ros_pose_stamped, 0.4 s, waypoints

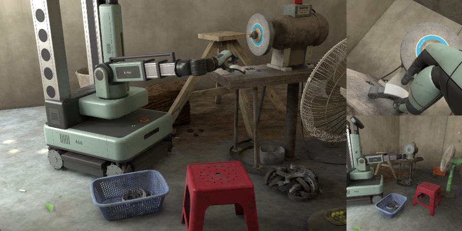R 658 188 564, 36 74 -57, 20 54 82, 16, tips 14 24 125, 15 67 125, 7 44 74, -10 40 66. Camera 1362 -1541 927, -50 81 -31, 86 51 -4
pose: {position: {x: 0.6583, y: 0.1876, z: 0.5635}, orientation: {x: 0.173, y: 0.870, z: 0.446, w: 0.118}}
gripper: {position: 0.0160}
thumb: {thumb_x: 0.0135, thumb_y: 0.0245, thumb_z: 0.1247}
index: {index_x: 0.0154, index_y: 0.0673, index_z: 0.1251}
middle: {middle_x: 0.0066, middle_y: 0.0438, middle_z: 0.0744}
ring: {ring_x: -0.0101, ring_y: 0.0402, ring_z: 0.0661}

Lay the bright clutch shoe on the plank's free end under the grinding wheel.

pose: {position: {x: 0.6422, y: 0.1427, z: 0.6136}, orientation: {x: 0.175, y: 0.883, z: 0.420, w: 0.115}}
gripper: {position: 0.0359}
thumb: {thumb_x: 0.0146, thumb_y: 0.0107, thumb_z: 0.1242}
index: {index_x: 0.0148, index_y: 0.0820, index_z: 0.1255}
middle: {middle_x: 0.0066, middle_y: 0.0440, middle_z: 0.0747}
ring: {ring_x: -0.0101, ring_y: 0.0402, ring_z: 0.0662}
